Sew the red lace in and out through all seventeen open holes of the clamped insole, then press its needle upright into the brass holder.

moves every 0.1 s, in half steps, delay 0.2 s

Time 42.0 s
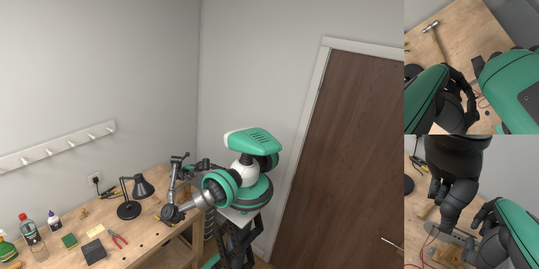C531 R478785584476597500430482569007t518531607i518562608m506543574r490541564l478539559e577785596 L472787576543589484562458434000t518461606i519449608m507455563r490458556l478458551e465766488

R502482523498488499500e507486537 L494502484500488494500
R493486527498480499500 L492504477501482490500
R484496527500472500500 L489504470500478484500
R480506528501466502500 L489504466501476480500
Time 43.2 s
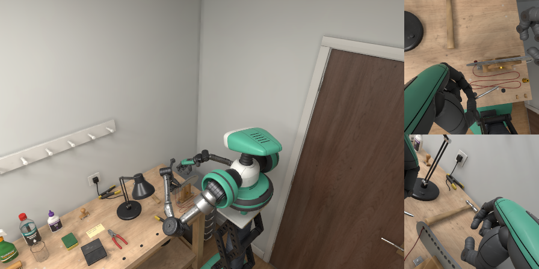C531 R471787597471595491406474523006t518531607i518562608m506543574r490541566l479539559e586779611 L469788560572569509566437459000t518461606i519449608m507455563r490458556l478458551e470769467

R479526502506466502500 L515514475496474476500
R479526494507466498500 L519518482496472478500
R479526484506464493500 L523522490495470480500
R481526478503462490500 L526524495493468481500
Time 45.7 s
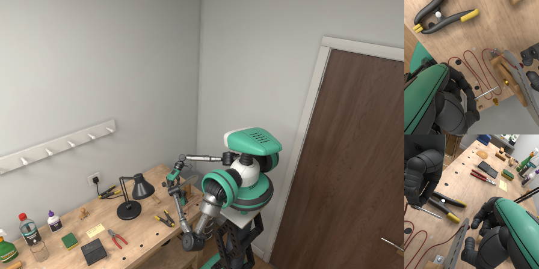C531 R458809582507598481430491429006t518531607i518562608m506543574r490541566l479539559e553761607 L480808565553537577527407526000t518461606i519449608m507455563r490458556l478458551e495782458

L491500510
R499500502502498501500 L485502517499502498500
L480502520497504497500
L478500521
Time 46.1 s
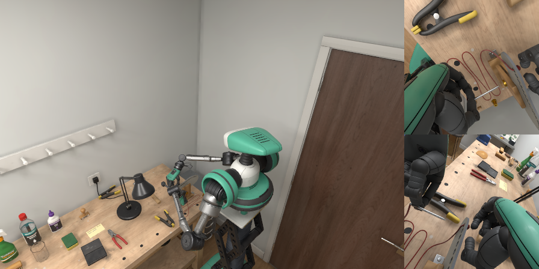C531 R458809582506598482430491429006t518531607i518562608m506543574r490541566l479539559e553761607 L478809567553537576527407527000t518461606i519449608m507455563r490457556l478458551e493782460

L480500520498502499500
L485500517
L486500515
L486500513
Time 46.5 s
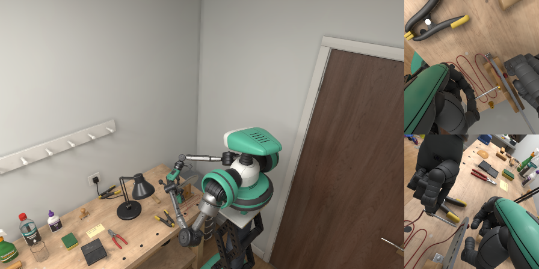C531 R458809583507598482430492429006t518531607i518562608m506543574r490541566l479539559e552761607 L474809570555538575526407527000t518461606i519449608m507455563r490457556l478458551e490783465

L483498516
L481500518
L480500520
L483500518
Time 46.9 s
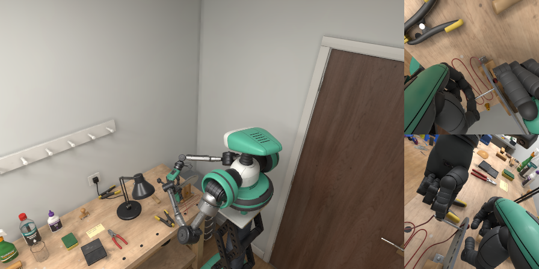C531 R458809582506598482430492429006t518531607i518562608m506543574r490541566l479539559e552761607 L471809574555538575526407527000t518461606i519449608m507455563r490457556l478458551e488783468

L488498513
L492498506
L498500501
hold
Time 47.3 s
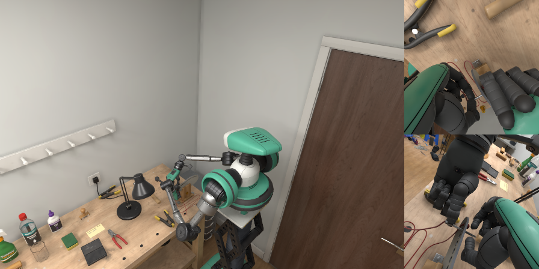C531 R458809583506598482430491429006t518531607i518562608m506543574r490541566l479539559e552761607 L468809577555538575526407527000t518461606i519449608m507455563r490457556l478458551e486783473

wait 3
Rt499505500i500495500
hold
Rt500504500i501495500
Ri501494500
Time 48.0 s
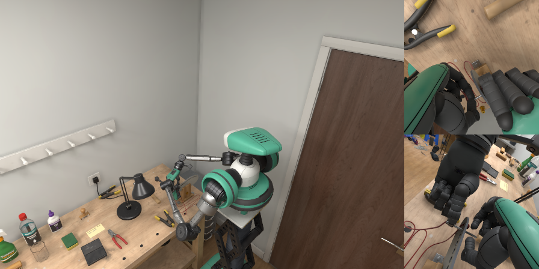C531 R458809583506598482430491429003t517534607i518560608m506543574r490541566l479539559e552761607 L467809577555538575526407527000t518461606i519449608m507455563r490457556l478458551e486783473

hold
Rt500502500i500495499
Rt500503500
hold
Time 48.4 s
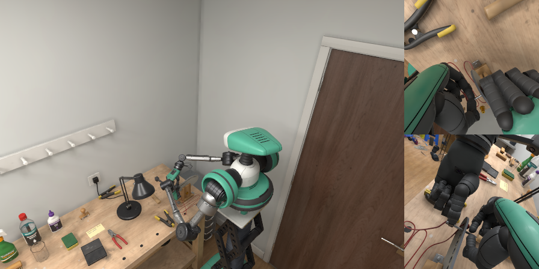C531 R458809583506598482430491429000t517536607i519553608m506543574r490541566l479539559e552761607 L467809577555538575526407527000t518461606i519449608m507455563r490457556l478458551e486783473

Rt501502498i501496498m500500499
Rm500500498r500500498l500500498
Rt500503497i501495497m500500498
Rt500503498m500500498r500500498l500500498
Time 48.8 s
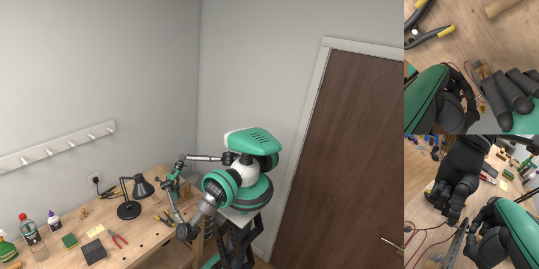C531 R458809582506598482430491429000t518538606i519552608m506543574r490541566l479539559e552761607 L467809577555538575526407528000t518461606i519449608m507455563r490457556l478458551e486783473

Rm500500498
Rt500504498i501495497r500500498l500500499
Rt500505498i501494497m500500498l500500499
Rt500506498l500500498 Lt502491495i502509494
Lt500499500i500501500
Rt501508496i502492495m500501499r500501499 Lt500501500i500499500
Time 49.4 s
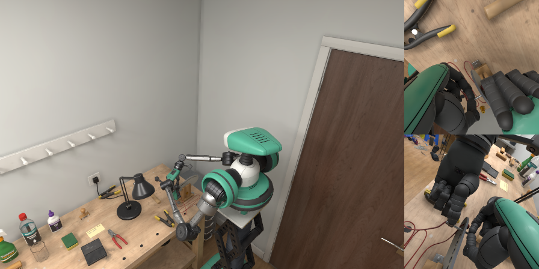C531 R458809582506598482430491429000t518538606i519551608m507543570r490540562l479540556e552761607 L468809577555538575526407527000t518462606i519449608m507455563r490457556l478458551e486783473

Lt500502500i500498500
Rt501509495i502491494m500500498r500501498l500501499 Lt500502500i500498500
Lt500503500i500497500
Rt501510495i502490493 Lt500507500i499490500m500501504r500501502l500501501
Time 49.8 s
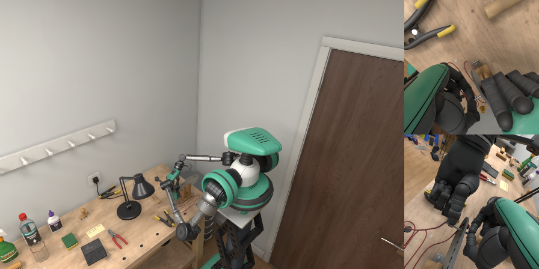C531 R458809583506598482430491429000t518538606i519551608m507544569r490541561l478540555e552761607 L467809577555538575526407527000t517463606i519447608m507455563r490457556l478458551e486783473

Lt500505500m500500506r500502506l500502505
Rt501511494i502489492m500501499r500500499l501500499 Lt500502500m500500506r500501504l500501504
Lm500500506r500502504l501501506
Rt501512493i502487491m500500498 Lm500501505r500501505
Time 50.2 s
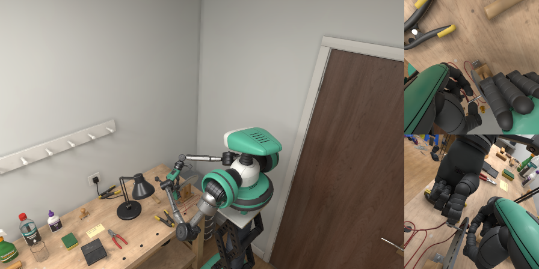C531 R458809583506598482430491429000t518538606i520551608m507544567r490542560l478540554e552761607 L467809577555538575526407527007t517469606i518438608m507456568r490459560l478460554e486783473

Ll501501504
Rt502514492i503486490m500500499r500501499l500501499 L499498498r500499503
L496494491m500500501r500500502
R497500503 L494490484501504502500r500500501
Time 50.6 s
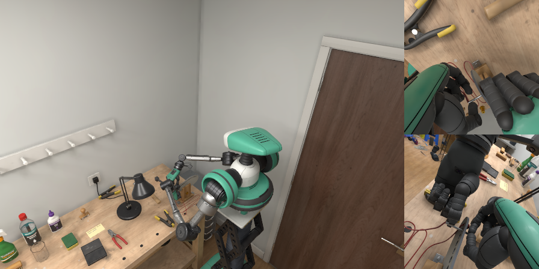C531 R458809583506598482430491429000t518538606i520551608m507544565r490542559l479540553e552761607 L467809577555538575526407527007t517468606i518437608m507457573r490460565l479461559e486783473

R492500508t502515490i504485488m500500499r499500499l500500499 L492482477501508504500
R485498517499502502500 L492476477500514506500
R481496526499506502500t502516490i504484488m500501498r500501498 L495468480501522513500
R481494530500512500500 L500464485500530516500
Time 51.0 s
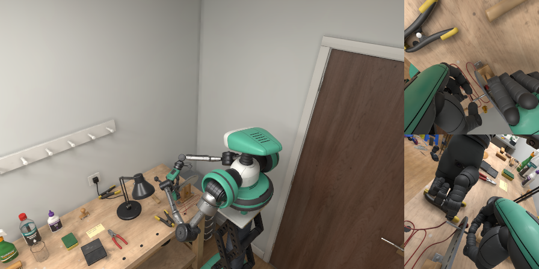C531 R457809583506598482430491429000t518538606i519551608m507544565r490542558l478541552e551760607 L467807574556538573528408526007t517468606i518437608m507457574r490460566l479461560e485782471

R490488528500520500500 L503462488499532518500
R499484527501528502500 L505460489499532518500
R508480525501536502500 L505458489499534518500
R512478524499538502500 L505458491499534518500
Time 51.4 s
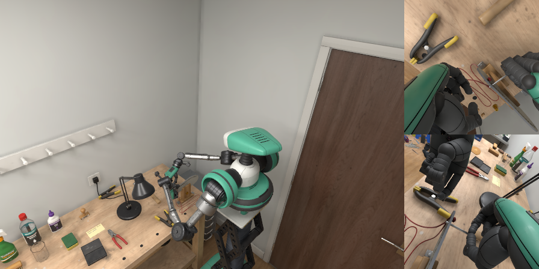C531 R453808589504598481423491437000t518538607i519551609m507545563r490543556l478541552e552759609 L466800570565546560544412519007t517468606i518437608m507457574r490460566l479461560e479777470

R515478523499538502500 L502462494501534521500
R515480523499538502500e547508533 L496466499499532518500
R513478522499538502500 L488468505499532518500
R513478522499538502500 L480472513499534518500
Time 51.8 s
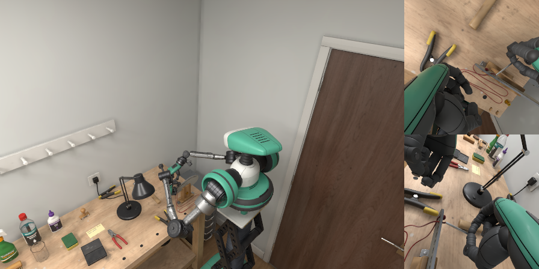C531 R455804594498598481411490456000t518538607i519551609m507545563r490543556l478541552e560762614 L467793567570554545558419508007t517468606i518437608m507457574r490460566l479461560e474774471

R511478520499538502500 L476476520499534518500
R511478520499538502500 L473478524499534518500e466468534
R513478520500538500500 L472480526501534519500e462458527
R514478518500538500500t502517489i504484486l500501499 L471480523501534519500e468462527
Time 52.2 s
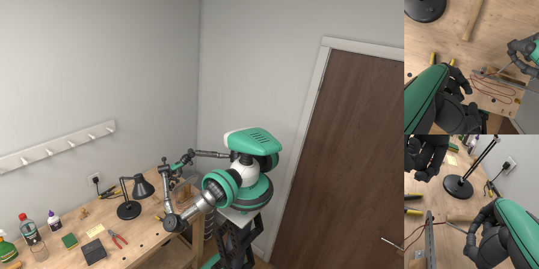C531 R458799599490598483402488486000t518538607i519551609m507545563r490543556l478541552e570764619 L463787570571565526569428491007t517468606i518437608m507457574r490460566l479461560e466768479

R512476516501540502500 L471480523502534517500
R513474512501540502500 L473482524502534517500
R515474506499538502500 L476486527502534517500
R514472502499538502500 L482490528503534519500
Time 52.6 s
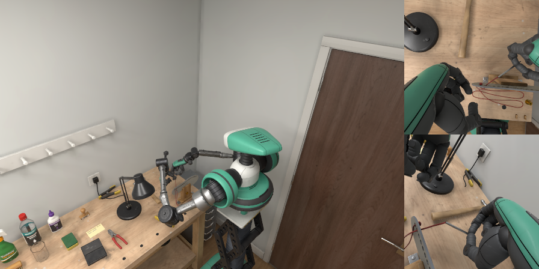C531 R460794603485598487402486514000t518538606i519551608m507545563r490543556l478542551e575765620 L457783574567574509573437473007t517468606i518437608m507457574r490460566l479461560e461761486

R514470502501538504500 L487498532503534519500
R513472499501538504500 L491506535501534519500
R509474496501538502500 L496510538502534517500
R504480493501538502500 L498510537504532518500
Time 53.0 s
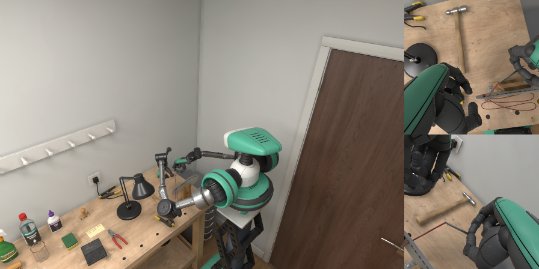C531 R463788604479597492410484540000t518538606i519551608m507545563r490543556l478542551e576768619 L452782579557582494572447454007t517468606i518437608m507457574r490460566l479461560e459758493

R495486488501536502500 L500510531502526515500
R492492485499532502500 L498508522501518511500
R490496485500524500500 L499504512502512507500
R492500490500516500500 L498502506501506504500
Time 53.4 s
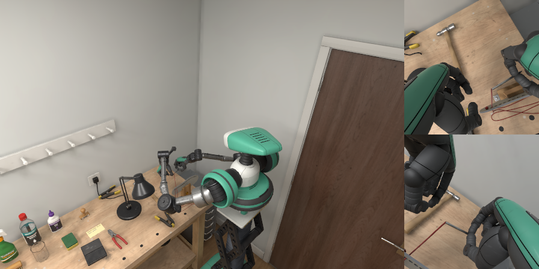C531 R463785603476597497422482560000t518538606i519551608m507545563r490543556l478542551e572769616 L452785586546588484566455440007t517468606i518437608m507457574r490460566l479461560e459757498

L501500502
hold
R500500500 L502500501
R500500500
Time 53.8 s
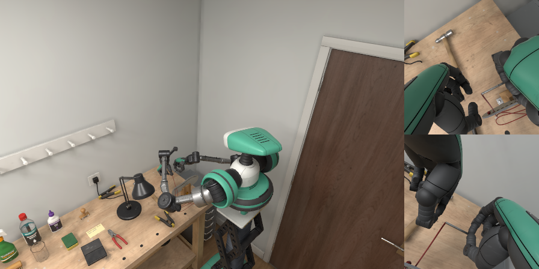C531 R462784601475597500430482569000t518538606i519551608m507545563r490543556l478542551e568770612 L451785587542589482564457436007t517468606i518437608m507457574r490460566l479461560e460757500

hold
hold
hold
L503500503
L509500506
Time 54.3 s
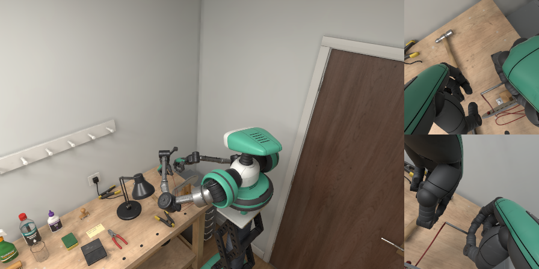C531 R462784601475597500430482569000t518538606i519551608m507545563r490543556l478542551e568770612 L451786587542589482564457436007t517468606i518437608m507457574r490460566l479461560e460757500

L515500514502502499500
L518500519
L520502520502502499500
L516502517
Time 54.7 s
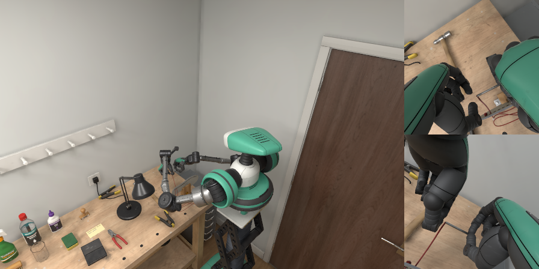C531 R462784601475597500430482569000t518538606i519551608m507545563r490543556l478542551e568770612 L453786589542589483563458435007t517468606i518437608m507457574r490460566l479461560e460757501

L511500511
hold
L502500501
hold
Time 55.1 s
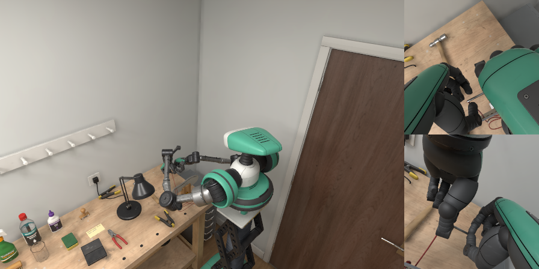C531 R462785601475597500430482569000t518538606i519551608m507545563r490543556l478542551e568770612 L456786593542589483563458435007t517468606i518437608m507457574r490460566l479461560e461758503

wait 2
Lt500495500i500506499
hold
Li500505500
Li500505500
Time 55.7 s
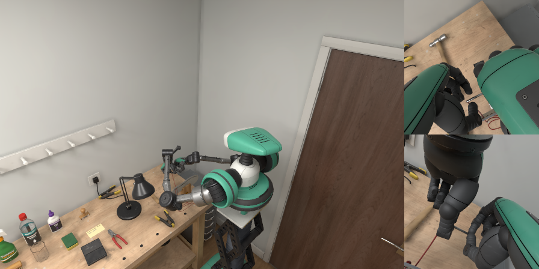C531 R462785601475597500430482569000t518538606i519551608m507545563r490543556l478542551e568770612 L456786593542589483563458435003t517466606i518440608m507457574r490460566l479461560e461758504

Li501505500
Lt500499500i501505499
Lt500498501i500504500
Lt500497500i500499500
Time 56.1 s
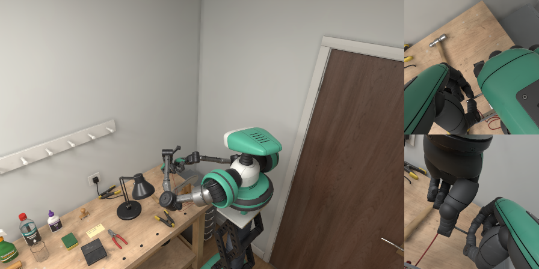C531 R462784601475597500430482569000t518538606i519551608m507545563r490543556l478542551e568770612 L456786592542589483563458435000t517463606i519446608m507457574r490460566l479461560e461758503

Rt502516490 Lt501498498i501503498
Lt501492494i502509493m500500497r500499498l500499498
Lt502487491i503515490r500500497l501500497
Lm500500497r500500497l501500497
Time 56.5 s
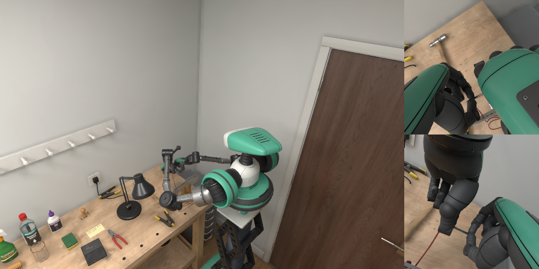C531 R462785601475597500430482569000t518538606i519551608m507545563r490543556l478542551e568770612 L456786592542589483563458435000t517461606i519447608m507456574r490460566l479461560e461758503

Lt502485491i503515490m500500497r500500497l501500497
Lm500500497r500500497
Lm500500497r500500497l500500498
Lm500500497r500500497l500500498
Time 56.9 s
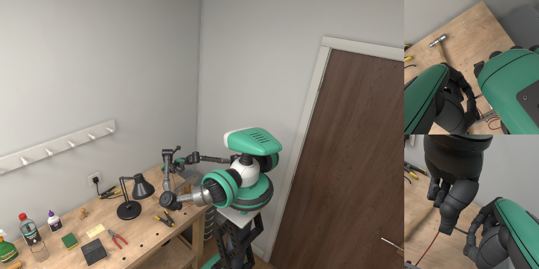C531 R462785601475597500430482569000t518538607i519551608m507545563r490543556l478542551e568770612 L456786593542589483563458435000t518461605i519448608m507456570r490460562l479461556e461758504

hold
Rt501509496i502491494 Lm500500497r500499498l500499498
Rt500500499i500499500
Rt500499500i500501500
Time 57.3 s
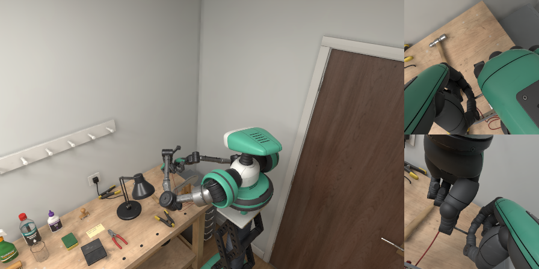C531 R462785601475597500430482569000t518538607i519551608m507545563r490543556l478542551e568770612 L456786593542589483563458435000t517461606i519448608m507456566r490460559l479461554e461758504

Rt500498500i500502500 Lm500499498r499499499l500499499
Rt500498500i500503500
Rt500497500i499503501
Rt500492501i499510500m500499504r500498503l500498503 Lr500499499l500499499
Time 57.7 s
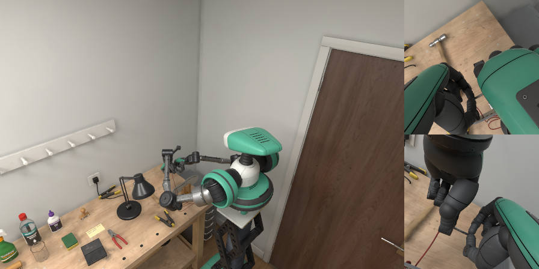C531 R462785601475597500430482569000t518537607i519551609m507545563r490543556l478542551e568770612 L456786592542589483563458435000t517461606i519448608m507456564r490459557l478459552e461758503

Rt500494501i499509499m500499506r500497504l500499503
Rt500498500m500500506r500498507l500499503
Rm499500506l501498504
Rt500502499m499499505r500500504
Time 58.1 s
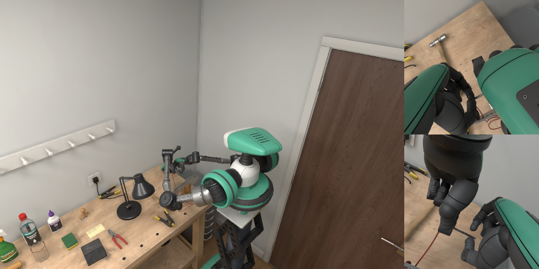C531 R462784601475597500430482569008t518530607i518561608m507544568r490541559l478541553e568770612 L456786592542589483563458435000t517461606i519448608m507455563r490458556l478458551e461758503

Rm500500502l501499503
R505498503m500500502r500500502e504494509 L500498500
R514494510l500500502
R526490519500502500500 L499490502503498497500
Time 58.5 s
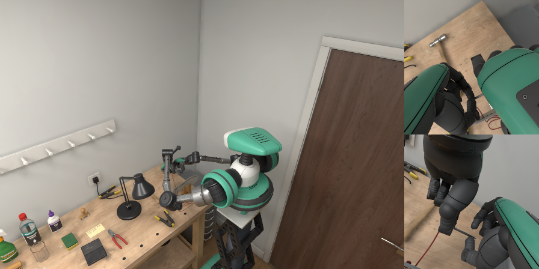C531 R462784601475597500430482569007t518531607i518563608m506544573r490540564l479539557e568770612 L456786592542589483563458435000t517461606i519448608m507455563r490458556l478458551e461758503

R535488524496504499500 L498478506507496496500
R540488519490508499500 L496460514512492493500
R541490509482514497500 L497440520520486489500
R539496500476518498500 L498424529525484484500
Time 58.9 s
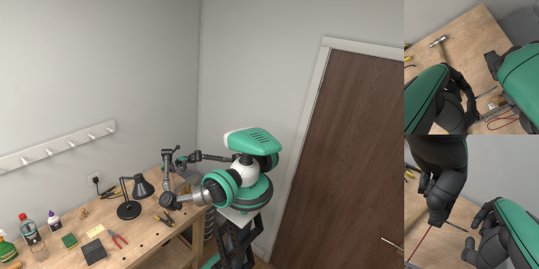C531 R466783604475597500431483570006t518532606i518563608m506544574r490540566l478539559e572770615 L456784593544589486563458434000t517461606i519448608m507455563r490458556l478458551e461758503

R536498491472522497500 L503414534526482482500
R533502486472524497500 L508408538526482480500
R531504484470524496500 L510404540529482479500
R529510483470524496500 L512400541529482479500e498484522
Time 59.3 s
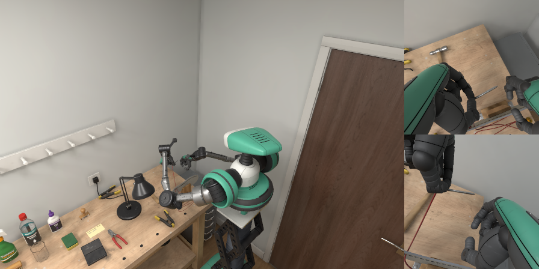C531 R474782604476596487440495580006t518532606i518563608m506544574r490540566l478539559e576772615 L456770599553585505566462435000t517461606i519448608m507455563r490458556l478458551e461756505

R526512480470524496500 L514400539527482478500
R525516478470522496500 L515398535526484480500
R525516478469522498500 L515398535526486480500
R525516478469524498500 L514394533528488483500
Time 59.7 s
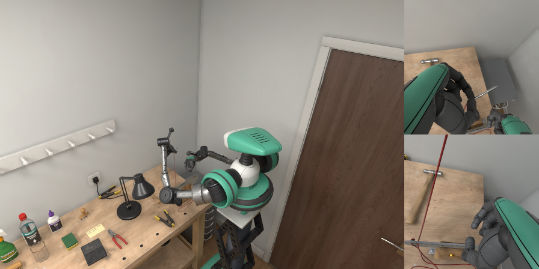C531 R481784599474591469457517588006t518532606i518563608m506544574r490540566l478539559e578778609 L459746610564571530569464437000t517461606i519448608m507455563r490458556l478458551e461753512

R525516478470524496500 L515394529526488482500
R523518477470524496500e513520476 L514392526525488484500
R519518476470524496500 L514392525525488486500
R513518475470524496500e511516476 L511392522526488488500
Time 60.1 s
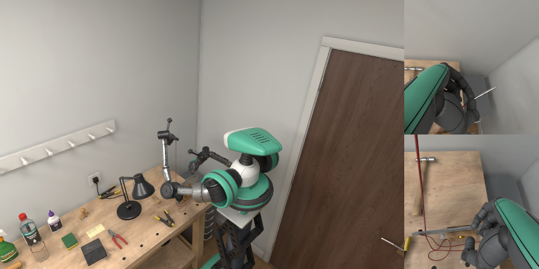C531 R485787595470585456470535589006t518532606i518563608m506544574r490540566l478539559e580782605 L462726616568557546570467437000t517461606i519448608m507455563r490458556l478458551e461749517

R503518472469524498500e509510484 L511392520523488490500
R498520470469522498500e506504493 L505392514523486490500
R496522470470522496500e505504497 L499392504523486492500
R494520469470524496500e505502497 L491390495523488492500
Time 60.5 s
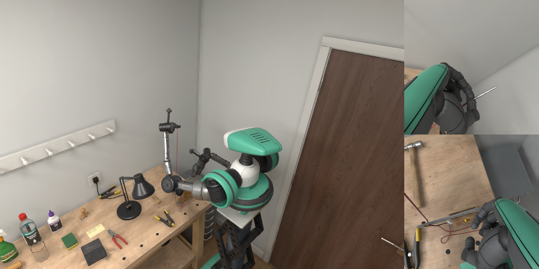C531 R488790588461573443488557581006t518532606i518563608m506544574r490540566l478539559e583785600 L465700622568540562573472438000t517461606i519448608m507455563r490458556l478458551e462741525

R492520469470524496500e505502495 L485388488522488494500
R492520469470524496500e508506488 L484390481522488494500
R494520469470524496500e507510483 L485390479522488494500i504515489r500499500
R494518469469524498500e510510486 L489390480521488493500
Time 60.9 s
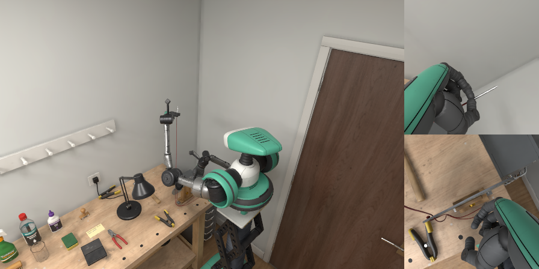C531 R486795582453561436503573568006t518532606i518563608m506544574r490540566l478539559e584786599 L462677621563526573577478441000t517461606i519448608m507455563r490458556l478458551e462732528

R494520469469524498500e512508493 L491390481520486495500
R494520469471524498500e513504497 L491390479522486496500e497442497
R494520469472522497500e513506491 L491390479522486494500e493438488
R495516474476518498500 L490390477521486493500e499438489
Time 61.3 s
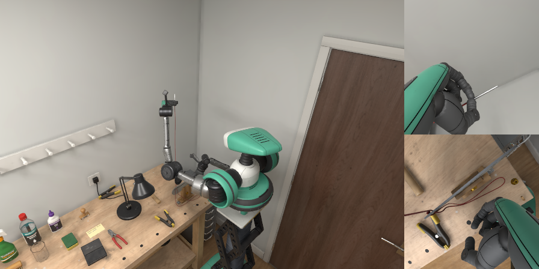C531 R484798576444549433513585551006t518532606i518563608m506544574r490540566l478539559e586787597 L460657618558513580581482444000t517461606i519448608m507455563r490457556l478458551e462723529

R495512480482514499500 L488390476521486491500e507438498
R497506487488510499500 L485392473521484491500
R500502494 L483394472522484489500
L483396471522484489500e511438489
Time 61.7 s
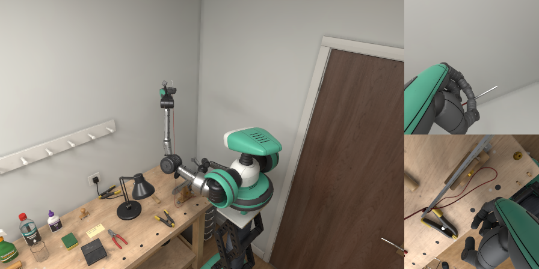C531 R482801570435539434521592534006t518532606i518563608m506544574r490540566l478539559e588789594 L457633614550498586586486450000t517461606i519448608m507455563r490457556l478458551e462710527

L483396471522482489500e512434478
L486394467523480490500e517434482
L492394467523480492500
L497394466524482494500
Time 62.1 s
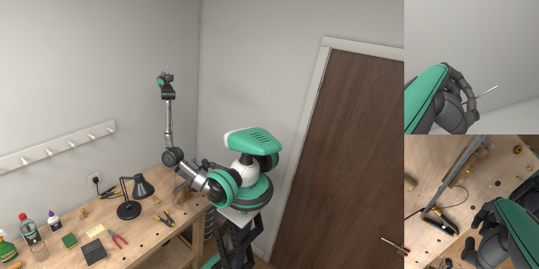C531 R482801570434537434522593531006t518532606i518563608m506544574r490540566l478539559e588790593 L452608607538480590590487460000t517461606i519448608m507455563r490457556l478458551e465694524

L500396463526480497500
L498398460530480498500
L495402457532478498500
L493410459531480500500
